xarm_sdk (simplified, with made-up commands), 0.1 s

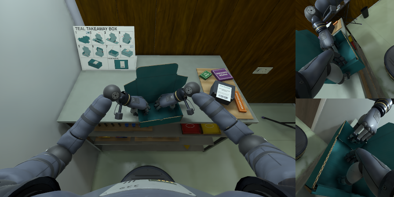R 491 -97 817, 13 1 -99, -4 100 1, 61, tips 14 9 124, 19 86 125, 4 84 125, -13 85 122, -27 87 109. L 442 40 850, 1 -3 -100, -17 98 -3, 28, tips 16 -26 123, 21 -69 124, 4 -70 124, -12 -72 122, -27 -74 109. Base. Head 0 54. Camera 119 2 1438, 59 0 -81, 0 -100 0
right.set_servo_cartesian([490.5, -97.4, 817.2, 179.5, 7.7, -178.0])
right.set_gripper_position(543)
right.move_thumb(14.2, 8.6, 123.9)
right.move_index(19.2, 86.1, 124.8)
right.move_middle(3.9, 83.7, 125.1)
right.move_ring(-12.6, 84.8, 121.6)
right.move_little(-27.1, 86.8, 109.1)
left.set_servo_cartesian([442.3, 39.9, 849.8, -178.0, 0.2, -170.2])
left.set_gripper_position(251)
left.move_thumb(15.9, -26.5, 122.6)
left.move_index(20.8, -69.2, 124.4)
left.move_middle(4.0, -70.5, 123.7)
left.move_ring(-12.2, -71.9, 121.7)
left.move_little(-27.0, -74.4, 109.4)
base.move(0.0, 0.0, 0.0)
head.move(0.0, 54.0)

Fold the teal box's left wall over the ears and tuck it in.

right.set_servo_cartesian([489.8, -100.5, 805.8, 180.0, 7.1, -177.7])
right.set_gripper_position(516)
right.move_thumb(14.8, 11.3, 124.3)
right.move_index(20.7, 83.5, 125.9)
right.move_middle(3.9, 83.1, 125.2)
right.move_ring(-12.6, 85.2, 121.6)
right.move_little(-27.0, 87.1, 108.7)
left.set_servo_cartesian([443.1, 38.0, 841.1, -179.8, 0.0, -170.1])
left.set_gripper_position(99)
left.move_thumb(16.3, -44.1, 117.6)
left.move_index(20.8, -64.1, 122.9)
left.move_middle(4.0, -70.2, 123.8)
left.move_ring(-12.3, -71.8, 121.7)
